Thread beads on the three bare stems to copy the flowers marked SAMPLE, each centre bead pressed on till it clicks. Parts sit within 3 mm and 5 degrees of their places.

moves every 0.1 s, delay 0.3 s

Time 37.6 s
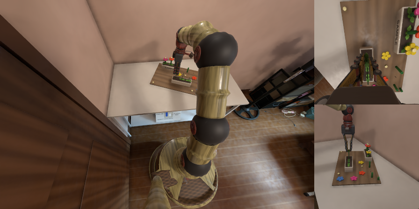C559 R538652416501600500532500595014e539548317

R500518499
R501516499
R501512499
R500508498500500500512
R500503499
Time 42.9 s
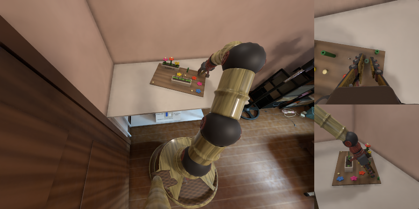C559 R600673435505587549599500489013e565556318

hold
hold
hold
hold
R499486499
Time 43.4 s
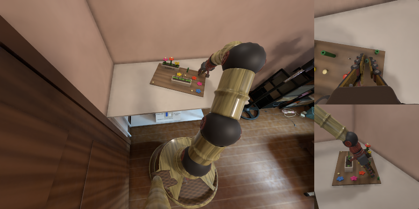C559 R600673435505587549599500489012e565556318

R497472498
R491460496500499500500
R484457494500498500500
R475458491500498500500
R466462489500498500500
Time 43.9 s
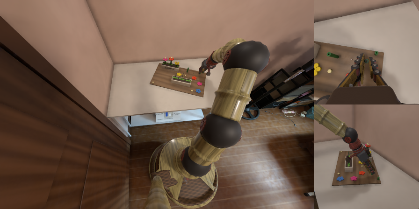C559 R598663434505587549599500490012e563551314

R460468486500497500500
R457472485499497500500
R455477484499497500500
R453481484499497500500
R452485484500497501500
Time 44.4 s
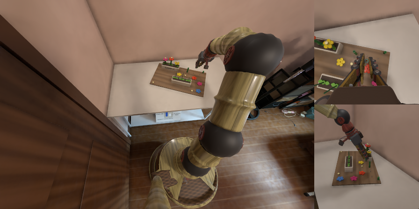C559 R581644429503587550600500494012e554541302

R451488484500497501500
R451492483500497501500
R451497483
R456505484499498501500
R463513486499498500500
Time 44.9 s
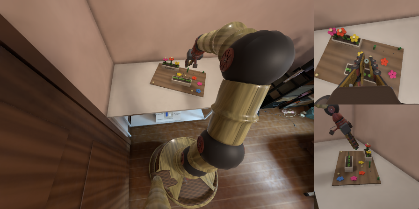C559 R555637421501587550600499499012e544535291

R479518492
R493518496500499501500
R500512499
hold
hold
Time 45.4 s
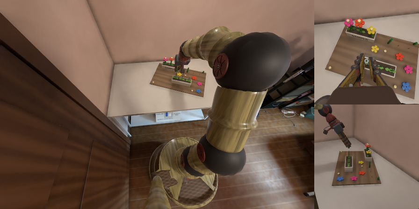C559 R539645415500587549600499501012e541535289

hold
hold
R500501499
R500503499
R500503499
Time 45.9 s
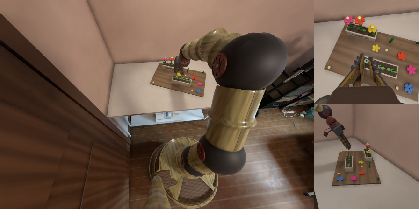C559 R539646415499587549600500502012e540535289

R501503499
R501503499
R501503499
hold
hold
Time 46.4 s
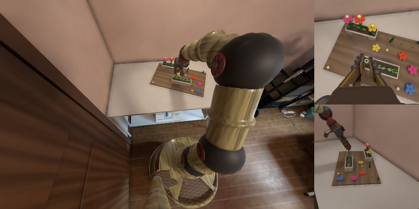C559 R539648415499587549600500502012e540536290

hold
R500506499
R500514499
R500519499
R500518499
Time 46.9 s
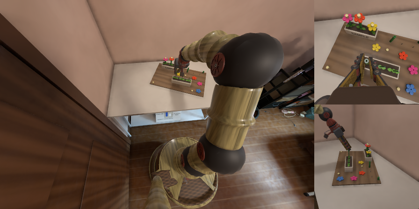C559 R539651416499587549600500502012e540536291

R501515499
R501512498500500500510
R500506498
R500500499
hold
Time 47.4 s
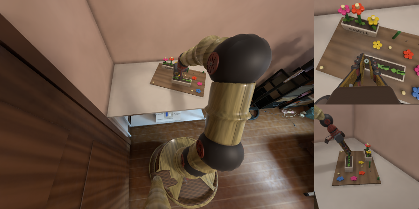C559 R539660415499587549600500502012e540539296

hold
hold
hold
hold
R500486499
R501472500500500500504
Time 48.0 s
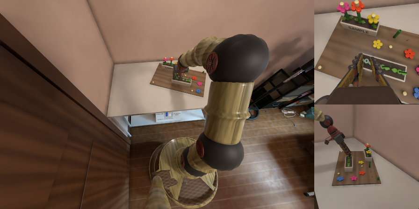C559 R539660415499587549600500502022e540539296

R504460502
R509459506500501500500
R521469519500503500500
R533484530500504500500
R539498536500505500500
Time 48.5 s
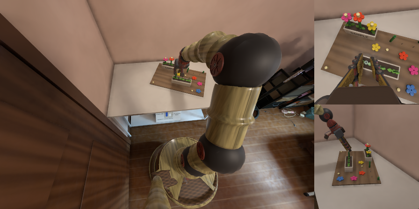C559 R541646417500587550600500501023e541536290

R540505536501506500500
R539510534501506500500
R536515531501506500500
R532522527501505499500
R525527522502504499500
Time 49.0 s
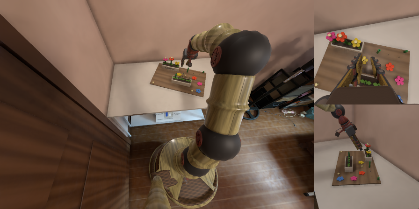C559 R560645434504587549600500492026e547542305

R515526513502503499500
R506521504501502500500
R501511499
hold
hold
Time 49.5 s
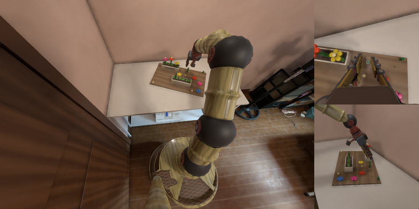C559 R571658444507587549599500485026e551551317

hold
hold
hold
R501507499500500499495
R502515499
R501520499
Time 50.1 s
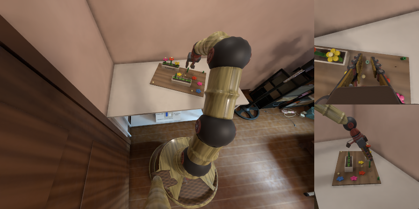C559 R571659444507587549599500485026e551551318

R500519499
R500516498
R500510498
R500504498
hold
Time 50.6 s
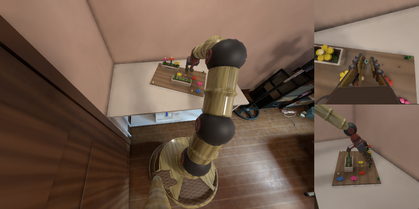C559 R572669444508587549599500485021e552555321

hold
R499498500500500500479
hold
hold
hold
hold
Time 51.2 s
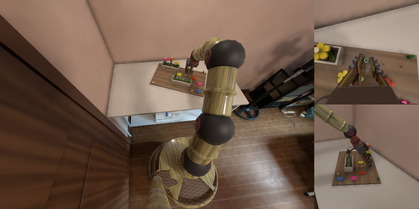C559 R572671444508587549599500485021e552556322

hold
hold
hold
hold
hold
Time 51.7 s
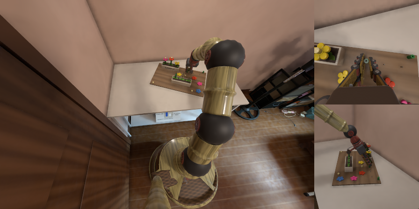C559 R572671444508587549599500485011e552556322

R499486498
R498473496
R496461491500499500500
R492457486500498500500
R488456480500498500500
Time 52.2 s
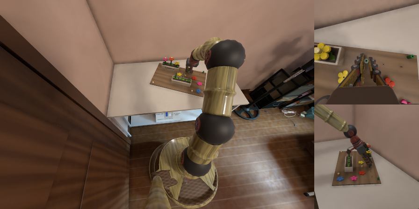C559 R572668444508587549599500485011e551553319

R485458474500498500500
R482462469499497500500
R479466465499497500500
R478472462
R477478460499498501500
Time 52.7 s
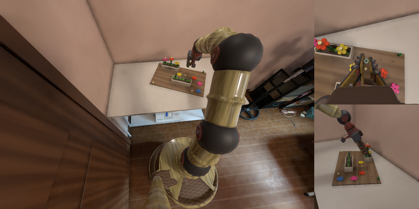C559 R565644432506586550599499489011e548541303

R477488461499498501500
R480498466499498500500
R488510478
R495517491
R500513499
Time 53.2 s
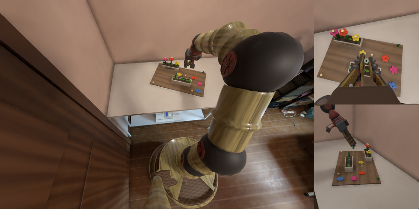C559 R554635415504586551600499492011e543533283

hold
hold
hold
hold
R500500499500500501500
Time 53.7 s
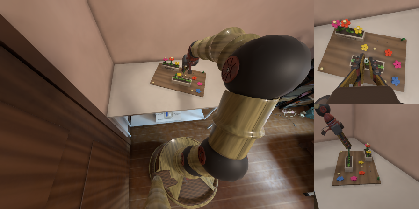C559 R552640411504587550600499493011e543533283

R500501498
R501501498500500501500
R501501499
R500502499
R500503499
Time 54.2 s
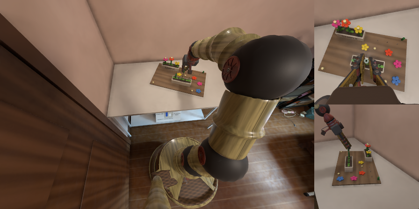C559 R552641411503587550600500493011e543533283

R500503499
R500503499
hold
hold
hold
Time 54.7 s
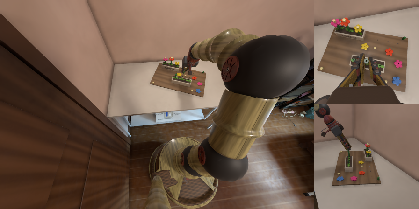C559 R552643411503587550600501493011e543534284

R500505499
R500512499
R500518499
R500519499
R501520499
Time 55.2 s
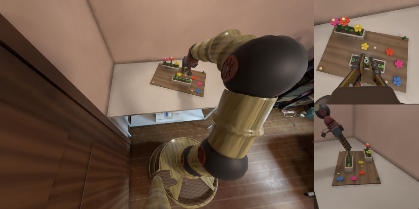C559 R552645411503587550600501493011e543535286

R501519498
R500515498
R500510499500500500511
R500504499
hold
